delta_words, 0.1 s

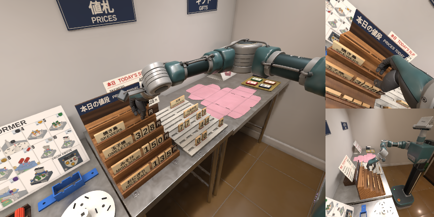R -124 335 493, -8 99 10, -62 -13 78, 21, tips 15 29 124, 24 65 126, 6 65 126, -10 40 66, -22 39 59. Base. Camera 519, -5 54 84, 100 9 0

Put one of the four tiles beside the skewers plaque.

R right 50 down 18 away 19 ccw 1 tipright 1 open 1t500500500i500500500m500500500r500500499l500500500 B500500500
